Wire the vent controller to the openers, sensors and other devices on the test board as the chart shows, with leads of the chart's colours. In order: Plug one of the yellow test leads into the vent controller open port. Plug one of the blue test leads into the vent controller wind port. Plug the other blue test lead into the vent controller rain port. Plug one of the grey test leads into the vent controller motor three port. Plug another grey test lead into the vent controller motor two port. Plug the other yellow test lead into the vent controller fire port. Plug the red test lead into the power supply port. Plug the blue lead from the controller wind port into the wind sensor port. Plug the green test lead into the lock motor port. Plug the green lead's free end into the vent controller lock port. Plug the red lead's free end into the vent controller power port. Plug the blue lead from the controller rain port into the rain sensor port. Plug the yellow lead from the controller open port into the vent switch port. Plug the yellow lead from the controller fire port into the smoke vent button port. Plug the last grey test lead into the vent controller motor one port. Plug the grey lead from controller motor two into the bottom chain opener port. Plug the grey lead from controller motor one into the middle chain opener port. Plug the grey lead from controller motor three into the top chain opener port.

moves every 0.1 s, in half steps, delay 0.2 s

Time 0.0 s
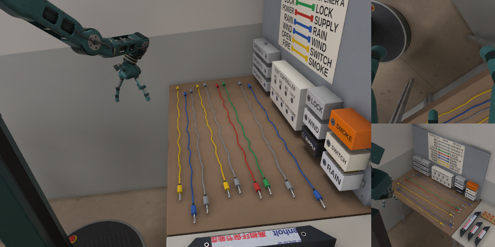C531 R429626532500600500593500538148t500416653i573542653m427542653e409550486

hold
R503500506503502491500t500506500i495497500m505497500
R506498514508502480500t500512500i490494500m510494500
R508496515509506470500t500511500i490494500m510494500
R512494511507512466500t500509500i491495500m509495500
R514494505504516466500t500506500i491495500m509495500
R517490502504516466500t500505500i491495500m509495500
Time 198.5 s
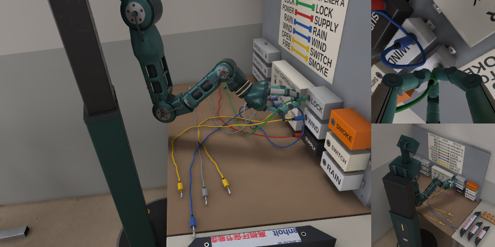C531 R579601438597513480518406528009t500487652i512507652m489506652e473613467

R534502499
R523500499t500521488
R517500499500498500500
R507500498
R504500498
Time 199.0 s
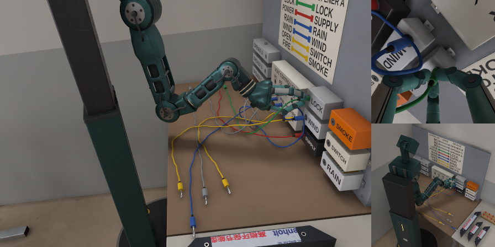C531 R582601438597513480518406528009t500488652i511507652m489506652e476613466

R504500498
hold
hold
Rt500519489i476486483m523487484
Rt500508495i488493492m511494492
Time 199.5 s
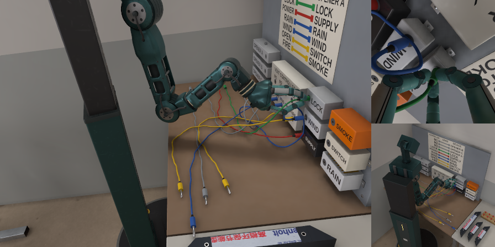C531 R581601438597513481518406528009t500488652i511507652m489506652e475613467

Rt500495499i502501499m497502499
Rt500491500i507504500m492504500
Rt500491501i508505501m492505501
Rt500492501i508504501
Rt500495501i503502501m498501501
Ri500500501
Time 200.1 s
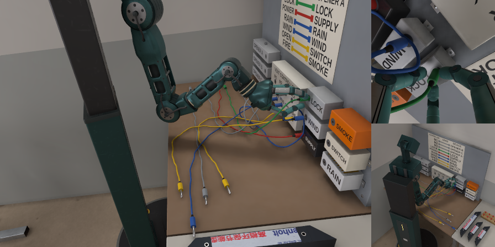C531 R582601438597513481518406528025t500479652i518510652m482510652e475613466

R499500501i499499500
R494500503
R485496510
R474490519t500501500
R470478529
R476460538t500502500
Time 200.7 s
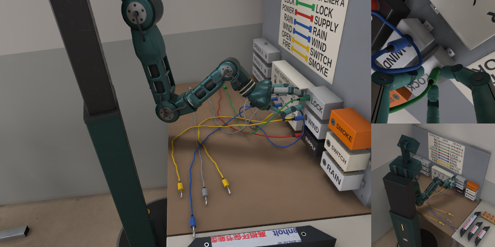C531 R581601438597513480518406528029t500475653i519511652m481511653e474613467

R482460549499496499500
R488476560499488499500
R488494574501482499500t500501500
R489502585503476500500
R491508595503472503500
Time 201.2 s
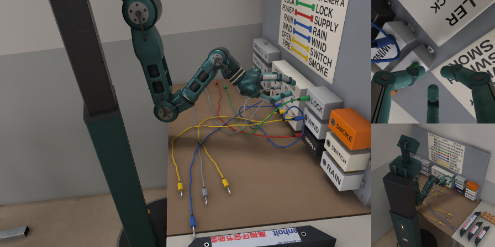C531 R575594450598513484517406529028t500477653i519511652m481511653e472613468

R494514601504470504500
R499522603507468507500
R501526602509468508500
R498526602509468511500
R495528602510470512500
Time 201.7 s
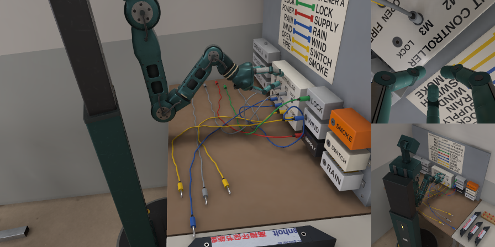C531 R573596475598516508513405529027t500478653i519511652m481511653e468613469

R495530602510470515500
R496532601510470515500
R496534598511470518500
R493538595511470521500
R492540594512470522500
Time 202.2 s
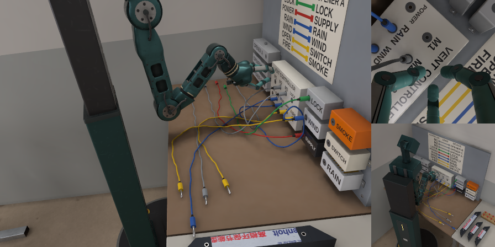C531 R572604503590524535516404524027t500478653i519511652m481511653e472613471

R490540589512472525500
R489538582512474528500
R487536578512476528500
R486536574512476528500
R483534569511478529500
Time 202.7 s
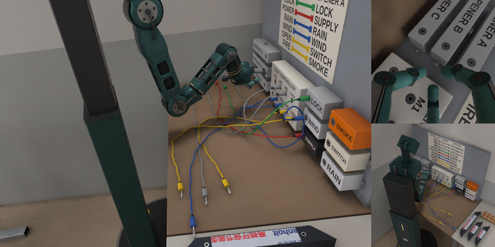C531 R569615527572536559531407520027t500478653i519511652m481511653e481612475

R480530563511478529500
R478528559510478531500
R477524557511480532500
R474522555511482532500
R471520549510482531500
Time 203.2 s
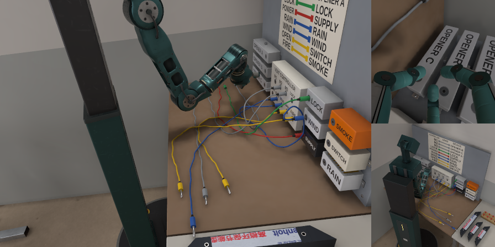C531 R563624545548546575551416519027t500478653i519511652m481511653e490609480

R468520546508482532500
R468518544508482532500
R467516541508484532500
R466516537507484534500
R466516534505486535500
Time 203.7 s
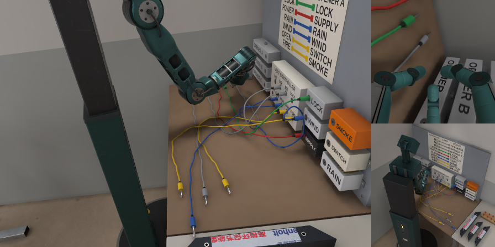C531 R555629559522549585570432522027t500478653i519511652m481511653e498606485

R474520522503490532500
R489528506497496527500
R501526496495500517500
hold
hold
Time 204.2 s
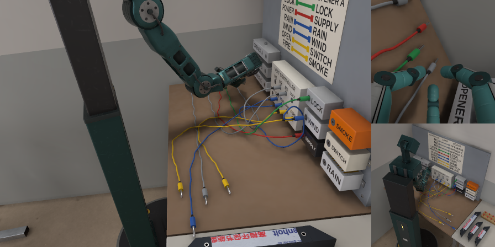C531 R547635566499549587584453527027t500478653i519511652m481511653e504602489

R500500500500500500500
hold
hold
R465512517500512500500t500501500i499500500m501500500
R435524535500522500500
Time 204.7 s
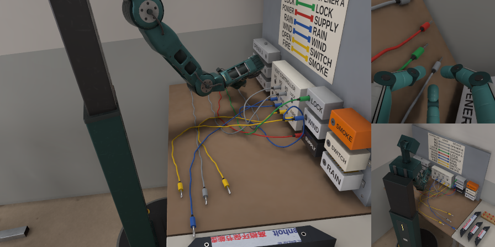C531 R547636565498550587586457527027t500478653i519511652m481511653e506601489

R442532544
R477528542500506500500
R501526531
R505524518
R503518508
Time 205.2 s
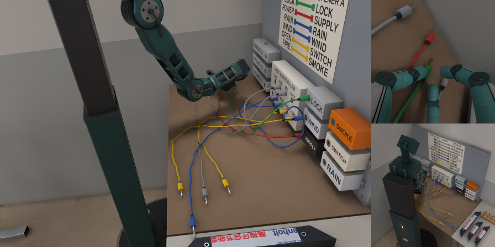C531 R538642573507550586588456519026t500479653i518511652m482511653e496605489

R499510501
R499504499
Rt500499500
hold
Rt500502500i498499500m502499500
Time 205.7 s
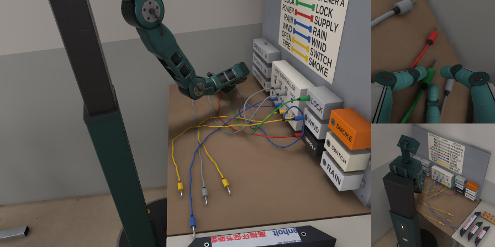C531 R539645576507550586588456518025t500480652i518511652m482510652e497604491

Rt500504500i496498500m504498500
Rt500504500i496498500
Rt500504500i496498500m504498500
Rt500499500i496498500m499500500
Rt500502499i497498498m503498498
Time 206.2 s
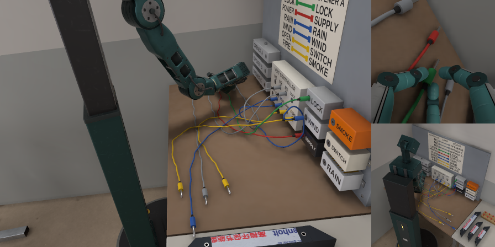C531 R539646576507550586588457519018t500483652i516509652m485509652e497604491

Rt500505498i495497497m507496497
Rt500505498m506496497
hold
Rt500503499i501500501m504498499
hold
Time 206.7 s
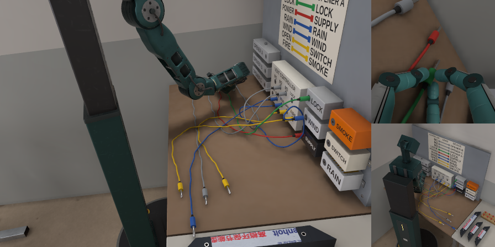C531 R539646576506550586588457519012t500484652i510506650m486508652e497604491

hold
R500492497i501500500m504498498
R500480494501502501500
R499468483503508503500
R499462469504516504500
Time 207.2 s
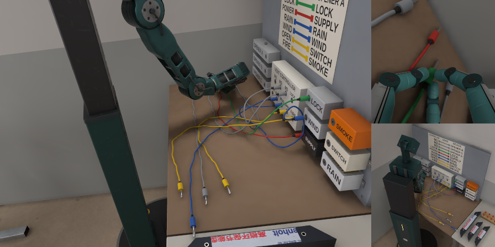C531 R539645575506550586588457519013t500484652i510506651m486508653e497605491

R497460451507526507500
R498456438509532508500
R499456425510534510500
R500456418510534510500
R501460414509534511500
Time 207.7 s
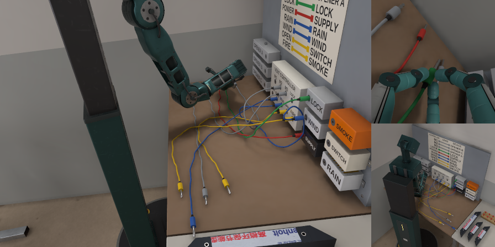C531 R539636566519547586592461501013t500484652i511506651m486508652e488609482

R503462409509536511500t500504498i499499499m504497498
R504464405510536510500t500505498i498499499m506496497
R505466404510536510500t500506498i498499499
R507468405510536510500m506496497
R508470404510536510500t500505498m506496497
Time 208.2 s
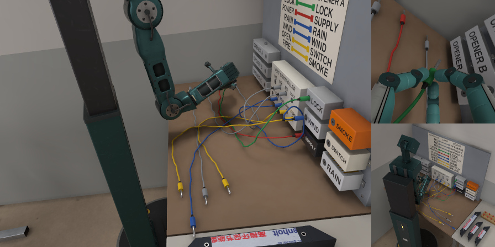C531 R540625542541543580590470469012t500484652i510506650m486508652e472613471

R509472402509536511500m506496497
R512472402509536511500
R515474402510536510500
R518478402510536510500
R519480403507536510500
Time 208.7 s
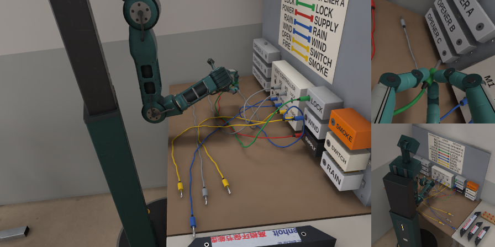C531 R543617517561542567578483440011t500484652i509505650m486508652e460613469

R524482404507536510500
R528486406509536511500
R534488408509538511500
R538492412507538510500
R542496416507536510500
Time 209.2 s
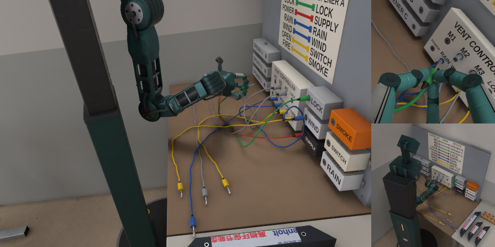C531 R548611491576543549556495417011t500484652i509505650m486508652e459613471

R548504425507534510500
R556510434509532508500t500504498m505497498
R556516451506524505500i501500501m504497498
R553518470503514503500m505497498
R542518484t500505498i499500500m506496497
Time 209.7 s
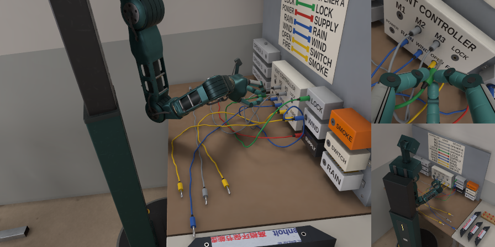C531 R560611470583548528528506404011t500484652i509505650m486508652e466614468

R531514493m506496497
R517508499t500504498i500500499m505496497
R507504501t500503498i501501500m504497498
hold
hold
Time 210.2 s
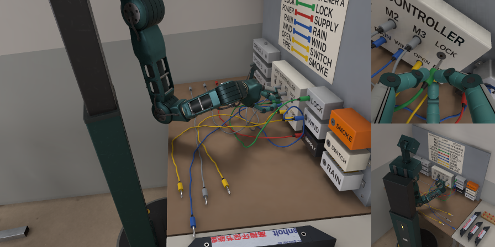C531 R570615465584548523522508403011t500485652i508505650m486508652e472613465

hold
hold
hold
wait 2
R501500499500498503500
R508498500499492510500
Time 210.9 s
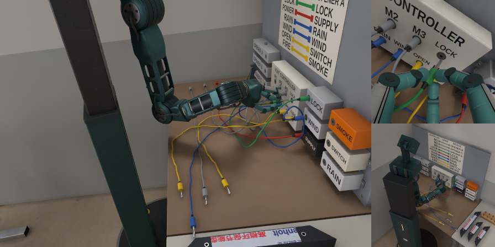C531 R570615465584548523522507403012t500484652i510506650m486508652e472613465

R514498500499486516500
R518498501499488513500
R520500499
R518500501
R517498502
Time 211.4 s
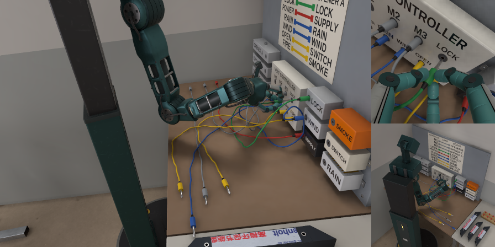C531 R573615465579555529528509405012t500484652i510506650m486508652e479612461

R511498502
hold
hold
hold
hold
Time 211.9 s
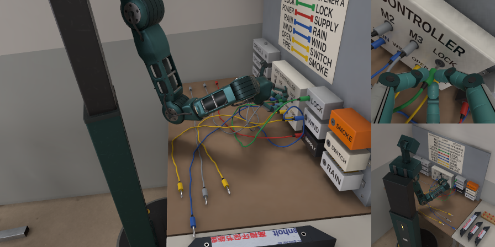C531 R576615466578555529529509405012t500484652i510506650m486508652e482612460

hold
hold
R500502500t500505498i499499499m506496497
Rt500507497i496498498m508494496
R504502501i495497498m509494495
R508500500t500507497m509494495
